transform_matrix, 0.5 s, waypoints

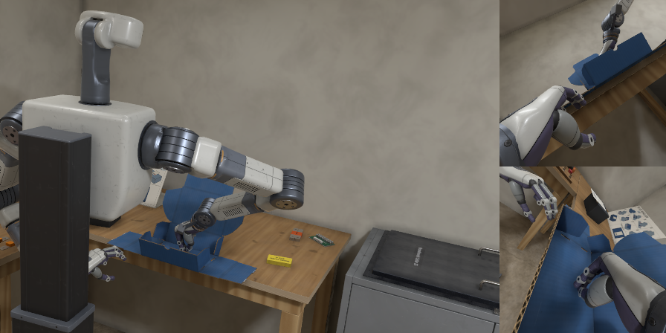R 452 -116 867, 21 -1 -98, 43 90 8, 0, tips 12 40 121, 24 44 124, 6 50 126, -10 42 60, -22 40 55. L 354 90 799, 76 -43 -50, -44 23 -87, 60, tips 15 -9 124, 24 -84 125, 6 -85 125, -9 -40 65, -21 -39 59. Base. Camera -1101 -705 1630, 94 24 -26, 27 -96 10
right matrix: -0.878 0.430 0.212 0.452 0.437 0.899 -0.013 -0.116 -0.196 0.081 -0.977 0.867; gripper: 0.000; thumb: 0.012 0.040 0.121; index: 0.024 0.044 0.124; middle: 0.006 0.050 0.126; ring: -0.010 0.042 0.060; little: -0.022 0.040 0.055
left matrix: -0.487 -0.438 0.755 0.354 -0.873 0.235 -0.427 0.090 0.010 -0.868 -0.497 0.799; gripper: 0.060; thumb: 0.015 -0.009 0.124; index: 0.024 -0.084 0.125; middle: 0.006 -0.085 0.125; ring: -0.009 -0.040 0.065; little: -0.021 -0.039 0.059
base: 0.000 0.000 0.000

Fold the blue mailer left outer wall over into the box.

right matrix: -0.879 0.431 0.205 0.450 0.437 0.899 -0.020 -0.118 -0.193 0.072 -0.978 0.859; thumb: 0.013 0.041 0.121; index: 0.026 0.051 0.126; middle: 0.006 0.048 0.125; little: -0.021 0.040 0.054
left matrix: -0.464 -0.415 0.783 0.376 -0.886 0.216 -0.411 0.086 0.002 -0.884 -0.467 0.796; thumb: 0.015 -0.010 0.125
